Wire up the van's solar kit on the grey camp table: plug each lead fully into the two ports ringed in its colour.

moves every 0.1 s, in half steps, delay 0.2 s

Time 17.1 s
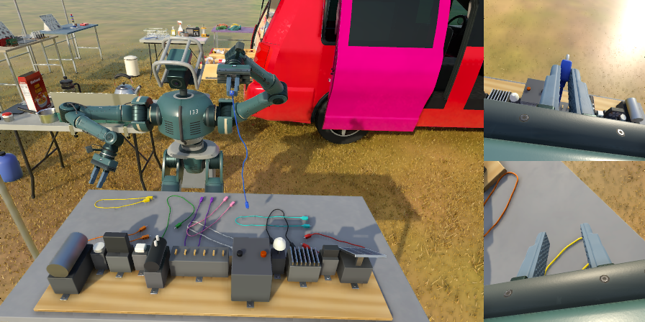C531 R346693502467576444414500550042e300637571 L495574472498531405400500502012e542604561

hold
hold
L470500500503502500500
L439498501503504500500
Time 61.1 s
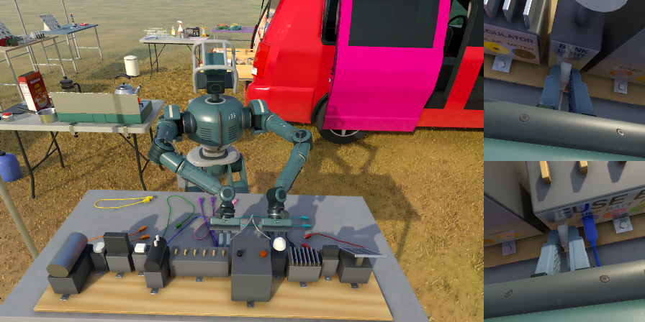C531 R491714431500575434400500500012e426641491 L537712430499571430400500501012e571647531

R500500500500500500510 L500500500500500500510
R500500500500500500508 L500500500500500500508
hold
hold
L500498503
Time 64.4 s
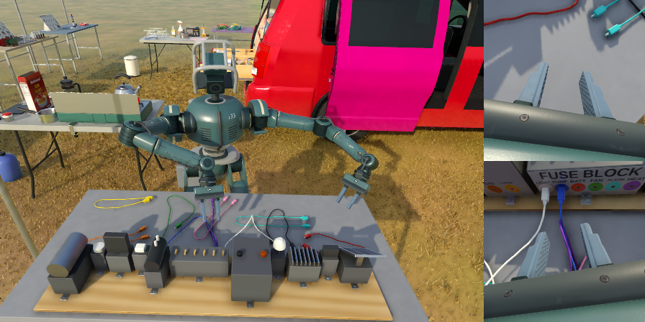C531 R478696455515576436403499476042e400625495 L614703491450577459436499576042e603651578

L497498500 B489489447
B488488441
B488489444
B490491454
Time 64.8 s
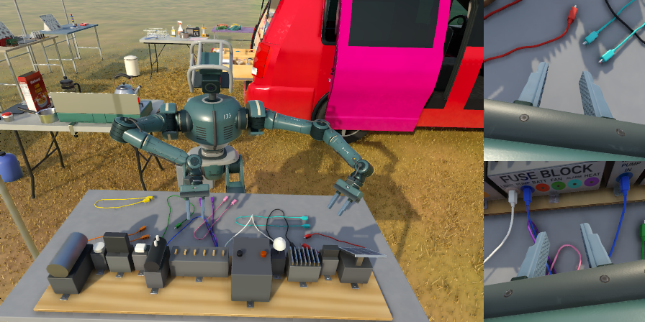C531 R459696457508576435401499487042e385625506 L598703478446577465444499583042e597651566

B494494470
hold
hold
hold
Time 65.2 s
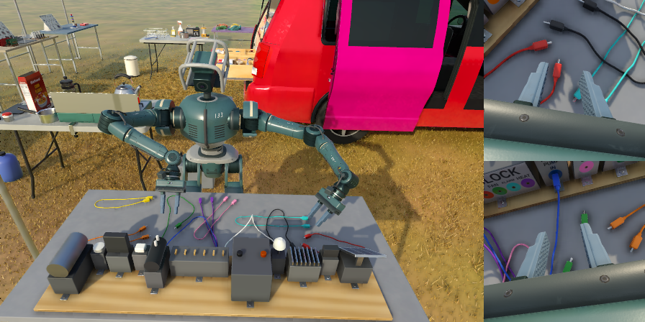C531 R434696463499576435400500501042e369625522 L575703465442577473457499590042e587651551

hold
hold
hold
L500504500500500500485
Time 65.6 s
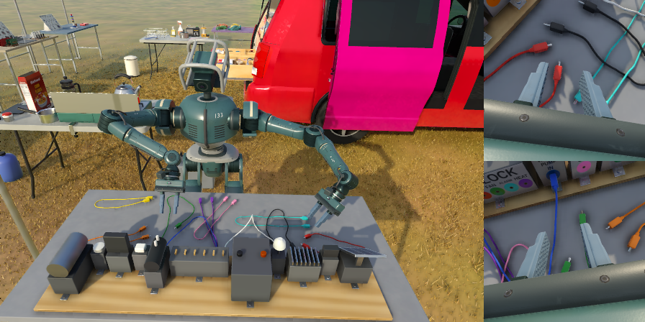C531 R434696463499576435400499501042e369625522 L575703465442577473457499590042e587651551

L496520496
L492540491
L492552491
L493554495497500500500
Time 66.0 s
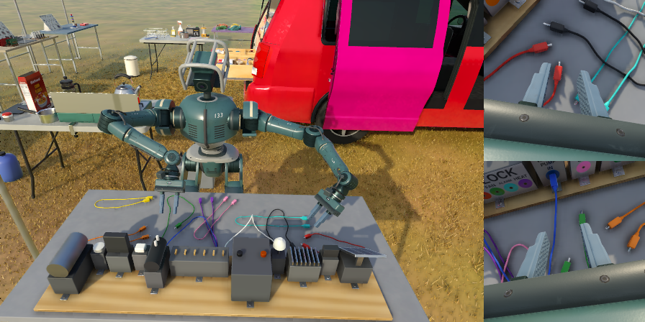C531 R434696463498576435400499502042e369625522 L575705464442577473457499590031e586651551

L497548497
L499540499
L500530500
L500520500
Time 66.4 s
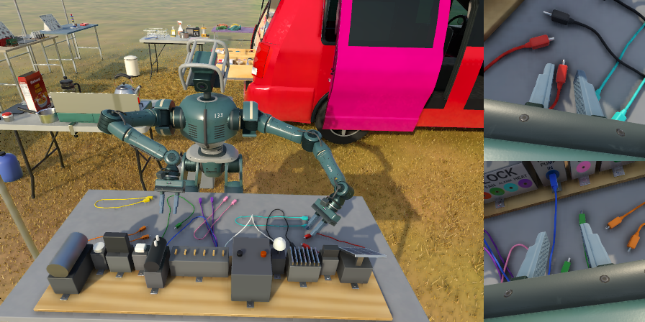C531 R434696463498576435400499502042e369625522 L574716463442576472457500590027e585656548

L500510500
hold
hold
L500504500501498499473
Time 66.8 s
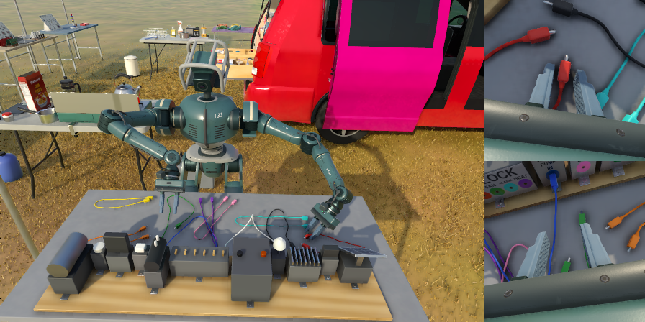C531 R434696463499576435400499502042e369625522 L574721463442576472457500590027e584658547

hold
hold
hold
hold
hold
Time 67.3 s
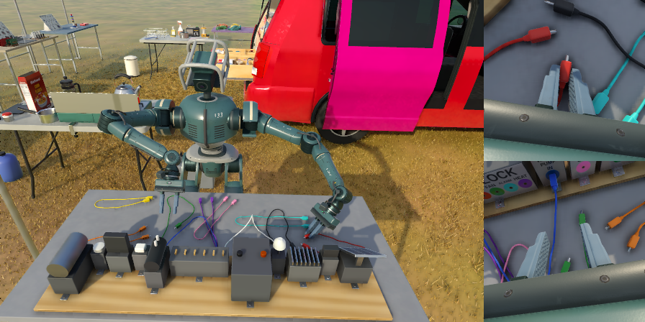C531 R434696463499576435400499502042e369625522 L574721463442577471456500590013e584658547

L499488501500500500500
L500460500500496503500
L500426497497488506500
L499404496495482507500
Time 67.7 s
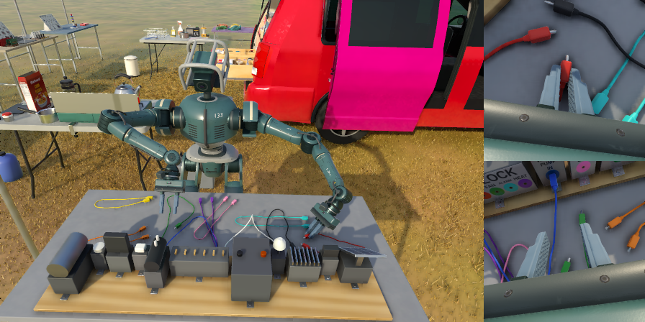C531 R434696463498576435400499502042e369625522 L573720463442577472456500590012e584657548

L500394494494478508500
L503390492494476511500
L505390490494476511500
Re500500500 L503390492492476510500e512472535
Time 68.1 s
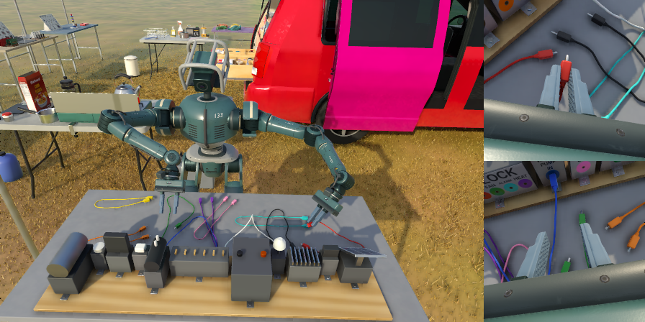C531 R434696463498576435400499502042e369625522 L574701462443573462445500583012e589651556

L502390490491474508500e511474530
L503390489491474508500e507480523
R491498505500502500500 L503390489491476508500
R477496513500508500500 L503388489491476508500
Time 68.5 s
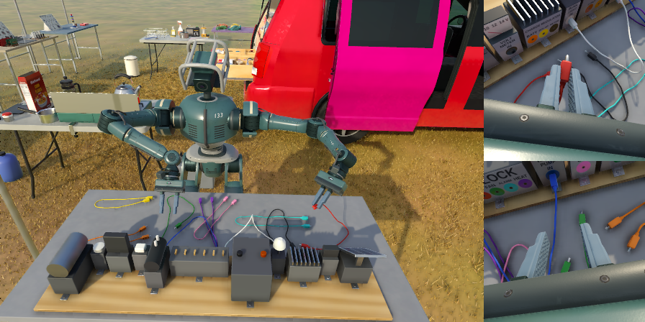C531 R434696463498576435400499502042e369625522 L574676460447566447430500571012e592645564

R465492521500512500500 L503390489491474508500
R456490526500516500500 L503390489490474507500
R449490530500518500500 L503390489488476505500
R443490533501520499500 L501390489488476505500
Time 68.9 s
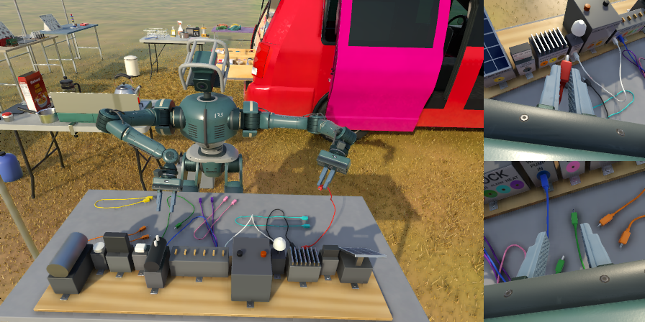C531 R430695466495576435400499507042e366625524 L575652458455559434417500556012e593642566

R439490534501520499500e466490531 L501390489488474505500e492470488
R439490534500522500500 L502388490488474505500e491464487
R439490534501522501500 L502388490488476505500
R439494534501520501500 L502392490490476504500
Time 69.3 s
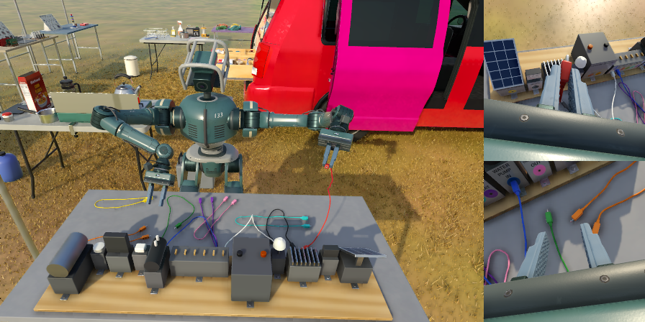C531 R417692473486576437402500521042e358623530 L576627456466552421408500540012e591637564

R442496534500520500500 L500392492489474502500
R445496531501520499500 L499390493487474501500
R449498527501518499500 L500394494489476502500
R455504525500514500500 L500404494490478501500e471448480
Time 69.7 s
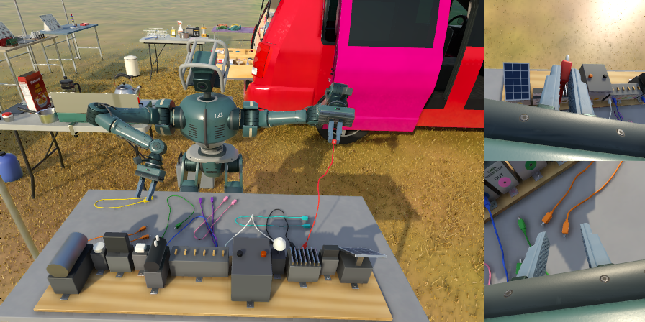C531 R404691480476576440407500537042e350624537 L576603454481544412402500522012e588628559

R464508519501512501500e485502519 L499418496492482500500e472452487
R471514516501512501500 L500430497492484500500
R482514510500510500500 L501454499494488500500
L500480500
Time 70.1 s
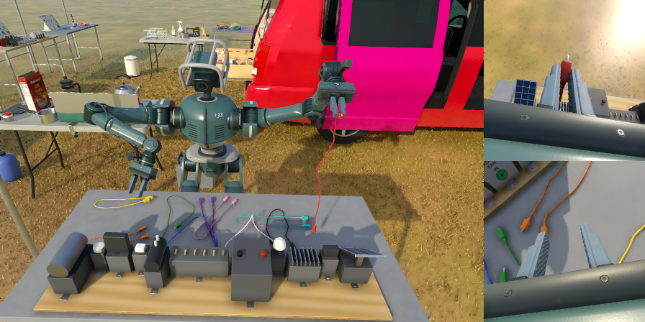C531 R394691485470577443412500547042e344625543 L576581453495537407400500505012e582617555

R500502500
hold
hold
R500500500 L499500499
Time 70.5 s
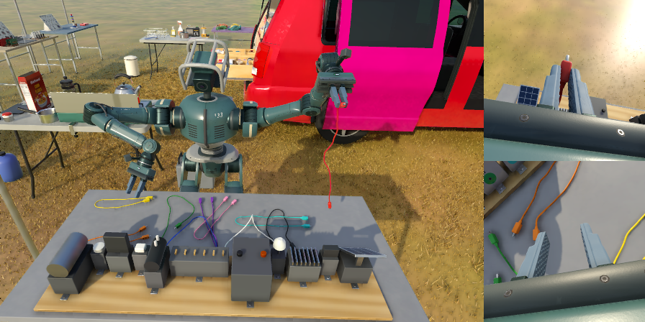C531 R391693487467577445414500551042e343626544 L576575453500535406400500500012e579614554

hold
hold
hold
hold
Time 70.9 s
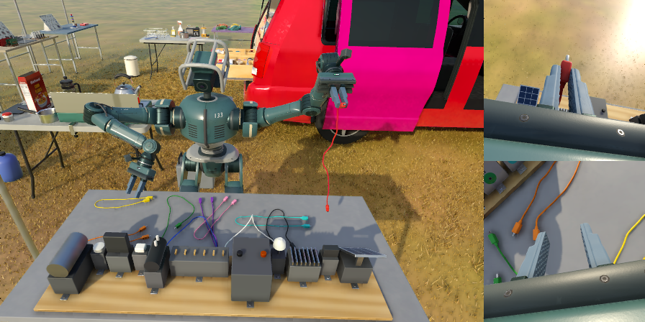C531 R392693487467577445414500551042e343626544 L576575453500535406400500500012e579614553

hold
B499498500
B495492500
B489483500
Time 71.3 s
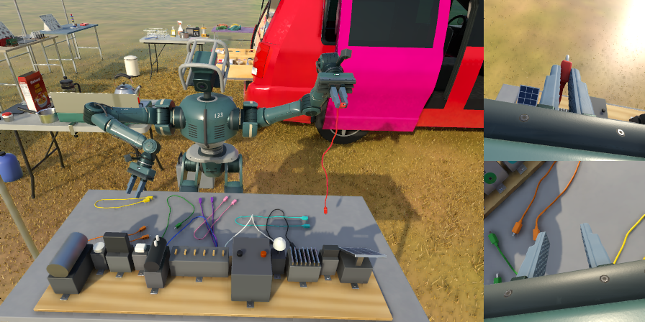C531 R392693487467577445414500551042e343626544 L576575453500535406400500500012e579614553

B484476500
B481472500
B480470501
B481470501
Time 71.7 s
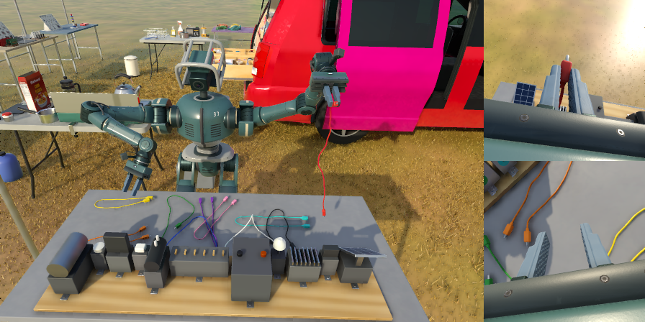C531 R385693491467577445414500551042e337626548 L570575457500535406400500500012e573614558

B483474500
B486480500
B491487500
hold
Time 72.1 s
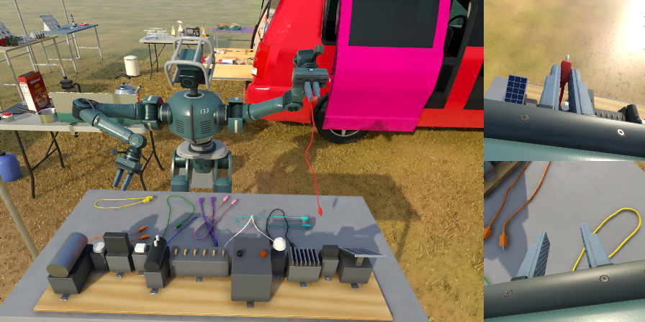C531 R372693499468577445414500551042e324626556 L557575466500535406400501500012e560614566

hold
hold
hold
hold
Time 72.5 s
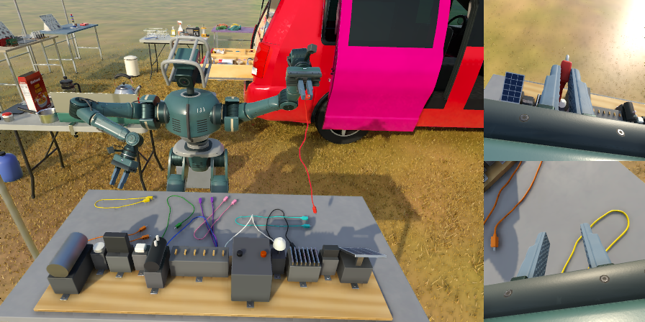C531 R369693501468577445414500551042e321626559 L554575468500535406400501500012e557614569

hold
hold
hold
hold
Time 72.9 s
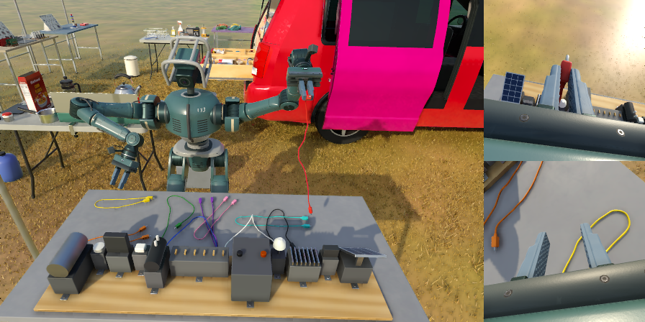C531 R369693501468577445414500551042e321626559 L554575468500535406400500500012e557614569

hold
hold
hold
L472502501500502500500
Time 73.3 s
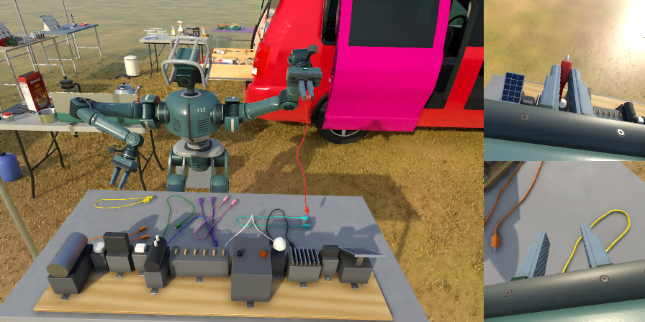C531 R369693501468577445414500551042e321626559 L554575468500535406400500500012e557614569

L440502503500504500500
L415502504500504500500
L402504505500506500500
L395506503500506500500
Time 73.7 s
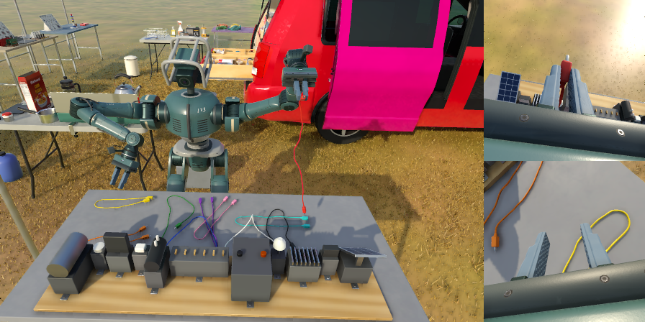C531 R369693501468577445414500551042e321626559 L548576469499535406400500501012e557614569

L394504505500506500500
L392504506501506501500e479478486
L392504506501506501500e475476485
L391504504500506500500e470476481
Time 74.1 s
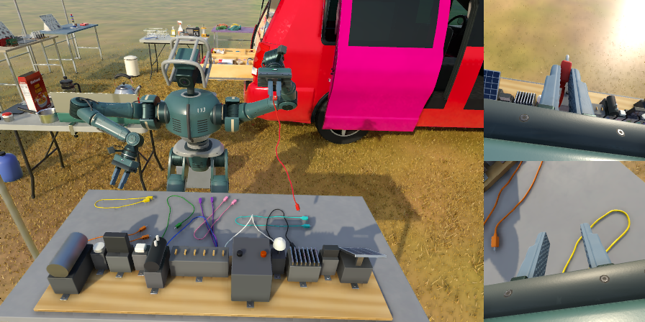C531 R369693501468577445414500551042e321626559 L525577470495534406400501505012e555612566

L392506503500506500500
L394504505500508500500
L394504505500508500500
L392506506500506500500
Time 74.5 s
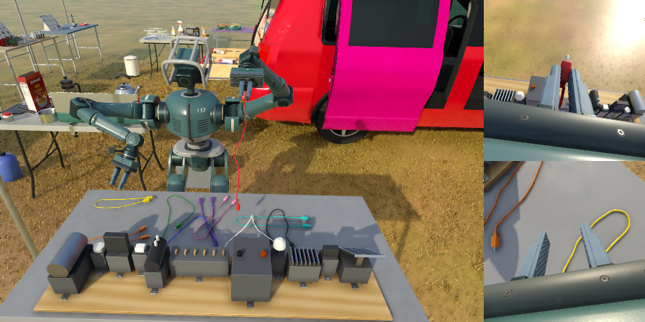C531 R369693501468577445414500551042e321626559 L501578471491535407400500509012e548607562

L391506504500506500500
L394504505500506500500e444470480
L394504505500506500500
L392502506500506500500
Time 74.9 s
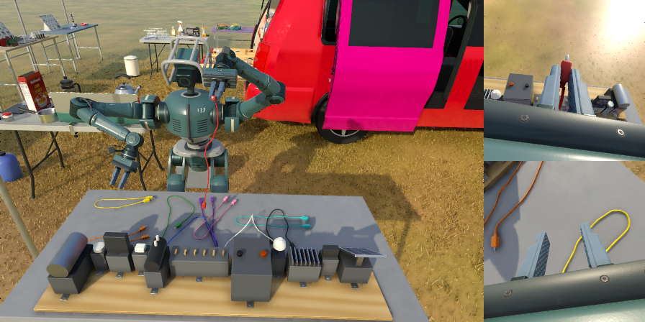C531 R369693501468577445414500551042e321626559 L477579472487535407401500514012e538602556

L394504505500506500500
L394506505499506501500
L394504505499506501500
L392504506500506500500
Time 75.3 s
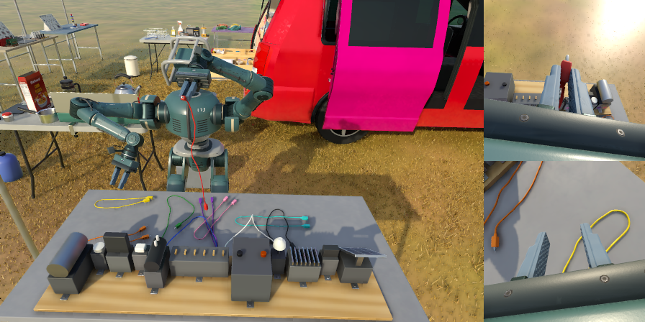C531 R369693501468577445414500551042e321626559 L453580473483535408402501518012e523596551

L392504506500506500500
L394504505500506500500e415488496
L394504505500506500500
L393502507497506500500
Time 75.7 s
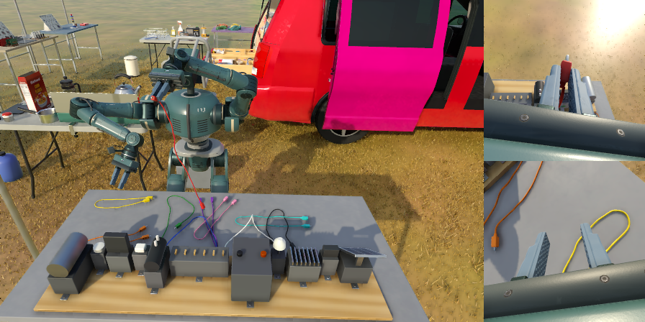C531 R369693501468577445414500551042e321626559 L430581474479535409403500523012e506593547

L395504506499506501500
L404504504500506500500
L415504504500506500500
L428502503499504501500
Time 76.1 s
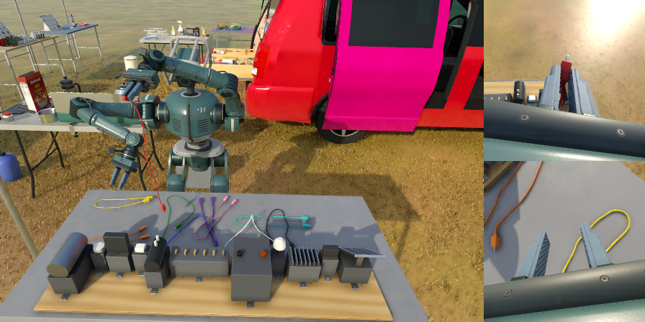C531 R369693501468577445414500551042e321626559 L406582475475535410404500527012e485593548

L443502503499504501500
L469500501
L492500500
hold
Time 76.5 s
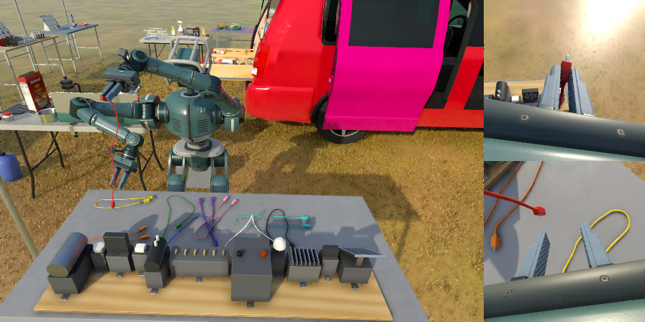C531 R369693501468577445414500551042e321626559 L390583475472535411405500530012e468596551

hold
hold
L509528498503502497500
L520558498507504496500
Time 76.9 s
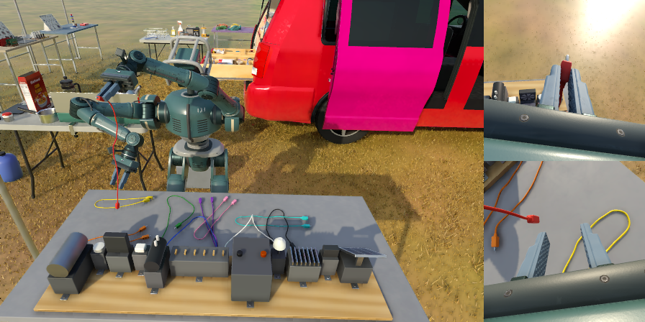C531 R369693501468577445414500551042e321626559 L389583475471535411405500530012e467596551

L541574506513506496500
L558578520514508495500
L569576532514510495500
L573572539514510495500
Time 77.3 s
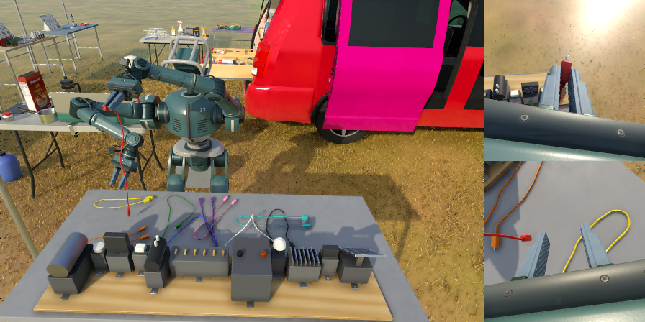C531 R369693501468577445414500551042e321626559 L393593476470539413406501533012e477597546

L576568542516508494500
L578566545516508494500e594512499
L577566546515508492500
R504500499500500500540 L577564546515510492500
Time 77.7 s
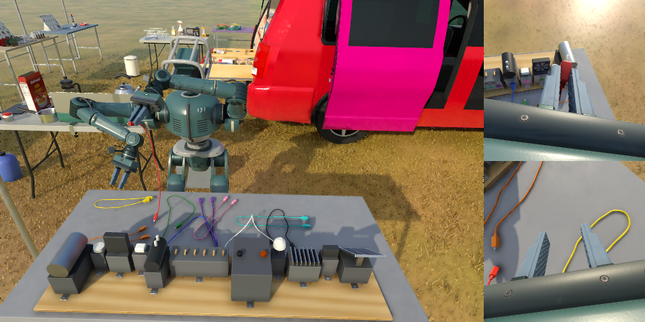C531 R369693501468577445414500551042e321626559 L409609483466549420408500539012e500599541

R524502500500504500540 L575562548515510492500
R547504498500508500540 L577564549515508492500
R565504498499510501533 L577566546515508492500
R577506498500512500500e580488430 L576568545515510492500
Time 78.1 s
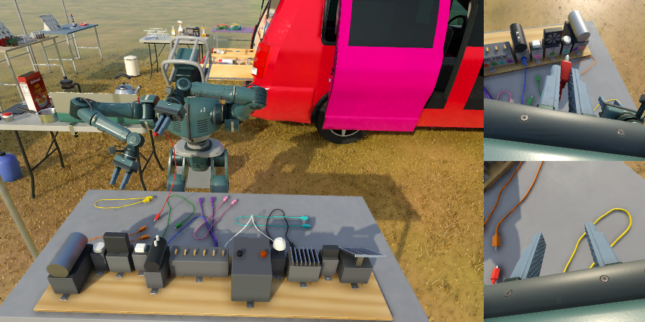C531 R371693501467577445414501552057e323626556 L426623494463559428411500546012e520604542

R587506497500512500500e593490430 L570574542515510492500e572536526
R589506497500512500500e597498437 L563580537513508491500
R585508499500512500500 L551586529512508492500
R577506498500512500500 L540588523512508492500
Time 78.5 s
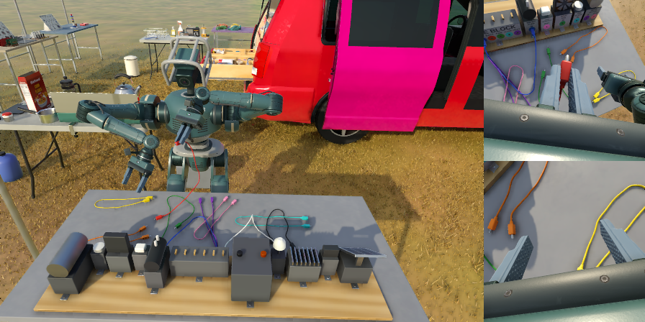C531 R388695501462577448419500559090e340623542 L443639503462568437414500552012e538612547

R568504498500510500500 L530580516510508493500
R555504499500508500500 L522566512509506495500
R531504499 L512538508
R510502499
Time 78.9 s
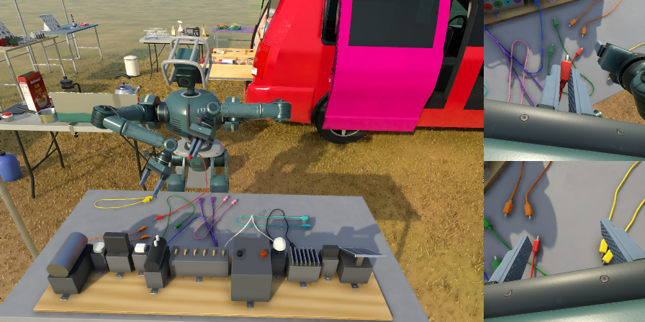C531 R405696501458577452425500566090e359625532 L452658509463575445418500557012e547622550

L500500500501500499500
hold
hold
R508510485500504500460
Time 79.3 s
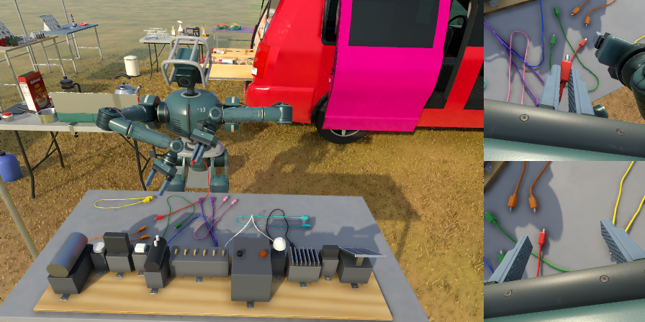C531 R410697501457577452426500567090e363626530 L454663510463577447418500558012e549625551

R516522470499508499460
R522536459499510499460
R522544456499512499460
R520552460497514497461
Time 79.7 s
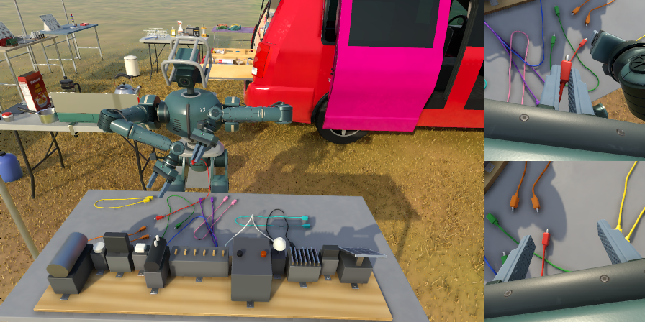C531 R411699497456577453428501570078e366628529 L454662510463577448418500558012e549624550

R519556467497512497500
R514556477496510498500
R508550485497510500500e526528496
R503544492499508499500
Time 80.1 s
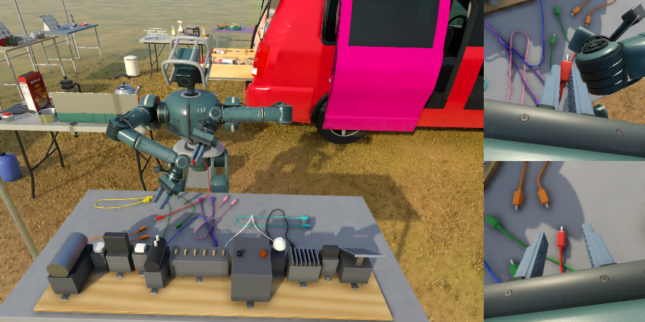C531 R416710489452577457435503576042e374637526 L454662509463577448418500558012e549624550

R502536496
R501528499
R501518499
R500510500
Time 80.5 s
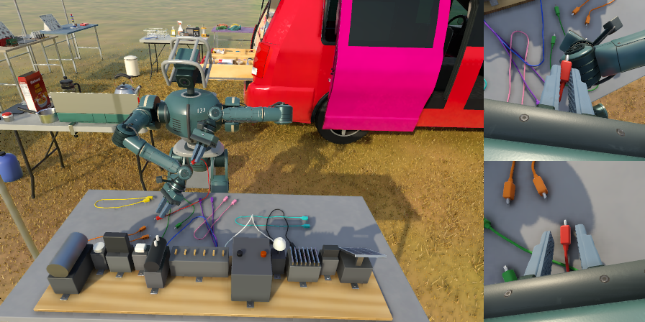C531 R417720486451577459440504580030e379643525 L454662509463577448418500558012e549625550

hold
hold
hold
R500500500
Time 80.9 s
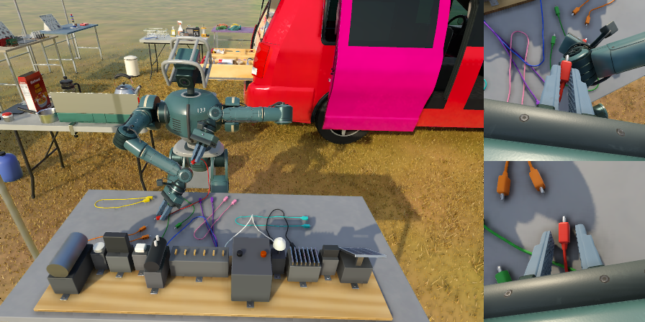C531 R417723486451577459440504580030e379645525 L454662509463577448418500558012e549625550

R500502500500500500470
hold
hold
R500502497
hold
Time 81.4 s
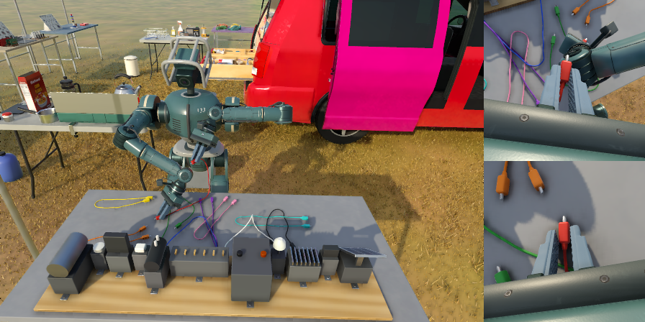C531 R417723486451576459440504580014e379645525 L454662510463577448418500558012e549625551

hold
R497498497499500501500
R482482486495500507500 L502502490500492500500
R467464476489500515500 L505502482499486501500e490490495
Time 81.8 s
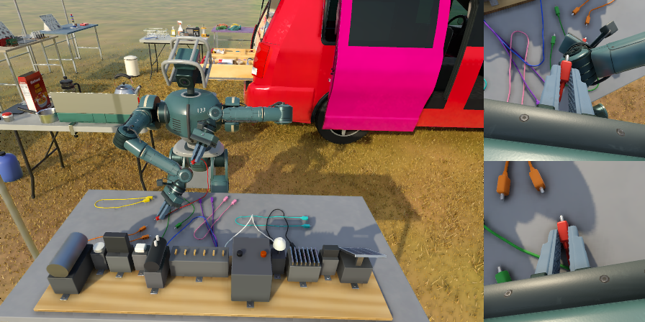C531 R417723486451576458440504580012e379645525 L454662510463577448418500558012e549625550

R464456476485494519500 L505504479497484500500
R470454481482486522500 L505504479497482500500
R474456486483480523500 L505504479500482500500
R479454486483476520500 L505504479500482500500
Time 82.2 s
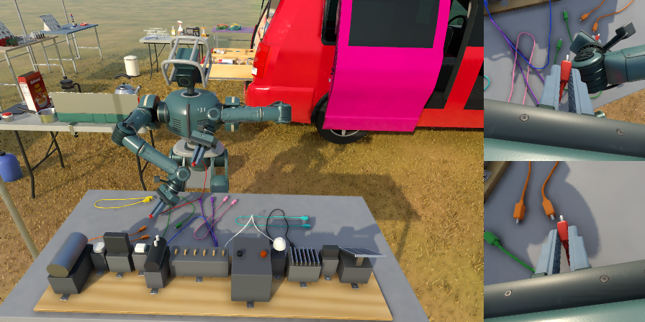C531 R411715482444566450436505577012e378641526 L455663506469576443413501549012e547623549

R482444489488472514500 L507504478499482501500
R483434491495470507500 L507504478499482501500
R488430495504468499500 L505504479500482500500
R496430501512468495500e433432533 L505504479499482499500
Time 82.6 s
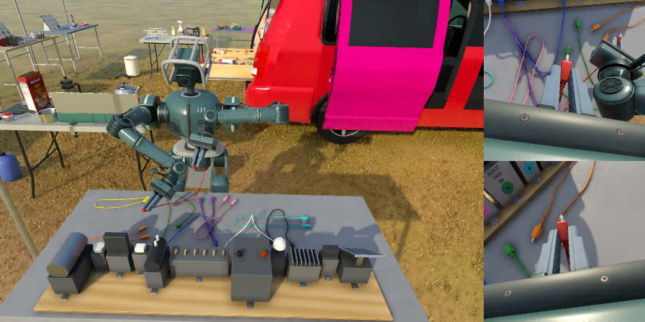C531 R406704479448553433422503563012e375633527 L456664501476575439407500536012e544623547

R503430506515468492500e437438538 L505504479499482499500
R508432509516468494500e437448541 L507502478499482501500
R512436513516468494500e443456541 L505504479499484501500
R516438518517468495500 L505506479500484500500
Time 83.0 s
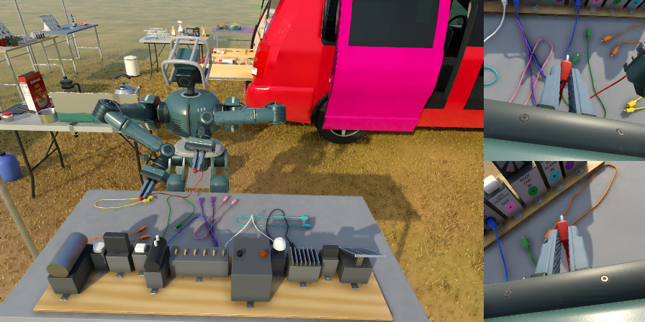C531 R406690479465559428411502545012e361619534 L458665497484575436403500525012e541622544

R522440521516468497500 L507504478499482499500
R527444524516468497500 L507504478497482500500
R533448527513468499500 L505504479499482501500
R533454527510470502500 L504504480500484500500e482492492
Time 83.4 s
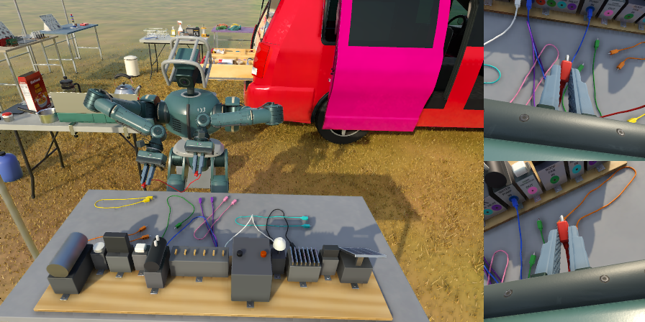C531 R409676483485569429402501521012e350610542 L459666492492575434401500512012e537622542

R520474519506482500500 L505502488
R507492507 L502500496
hold
R500500497500500500500
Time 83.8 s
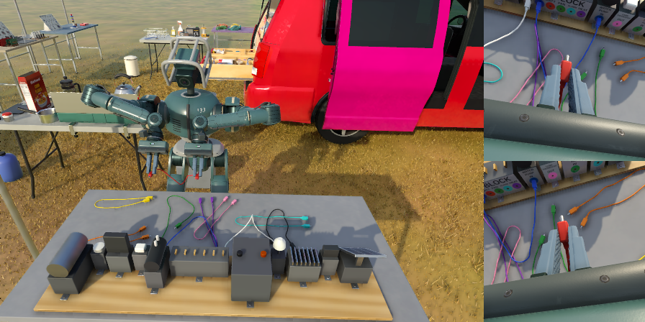C531 R415666489499574433400500501012e345607547 L460666488499574433400500501012e534621540

hold
L500500500500498500500
hold
B501503500
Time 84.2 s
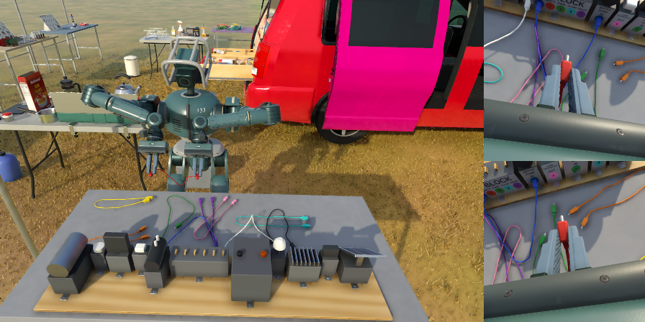C531 R415666488499574433400500501012e345607547 L460666488499574433400500501012e534621540

B503508500
B505513500
B506517500
B508521500
